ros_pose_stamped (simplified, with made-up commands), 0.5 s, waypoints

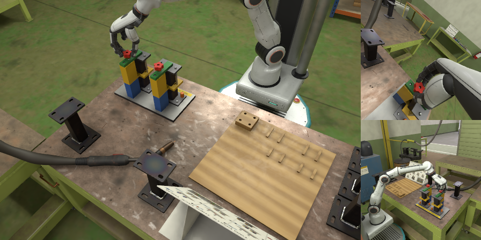R 563 -474 249, 2 0 -100, 28 -96 0, 30, tips 22 42 176, 34 95 178, 9 92 178, -14 61 79, -31 59 72. Base. Camera 1283 312 981, -53 -39 -76, -54 84 -5
pose: {position: {x: 0.5628, y: -0.4735, z: 0.2492}, orientation: {x: -0.990, y: -0.139, z: -0.011, w: 0.001}}
gripper: {position: 0.0296}
thumb: {thumb_x: 0.0224, thumb_y: 0.0424, thumb_z: 0.1765}
index: {index_x: 0.0338, index_y: 0.0950, index_z: 0.1784}
middle: {middle_x: 0.0093, middle_y: 0.0917, middle_z: 0.1781}
ring: {ring_x: -0.0143, ring_y: 0.0612, ring_z: 0.0792}
little: {little_x: -0.0312, little_y: 0.0593, little_z: 0.0722}
base: {forward: 0.0000, left: 0.0000, turn_left: 0.000}

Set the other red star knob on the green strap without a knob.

pose: {position: {x: 0.5632, y: -0.4719, z: 0.2499}, orientation: {x: -0.990, y: -0.139, z: -0.012, w: 0.002}}
gripper: {position: 0.0431}
thumb: {thumb_x: 0.0223, thumb_y: 0.0359, thumb_z: 0.1762}
index: {index_x: 0.0329, index_y: 0.1008, index_z: 0.1781}
middle: {middle_x: 0.0093, middle_y: 0.0994, middle_z: 0.1779}
ring: {ring_x: -0.0143, ring_y: 0.0590, ring_z: 0.0845}
little: {little_x: -0.0308, little_y: 0.0572, little_z: 0.0769}
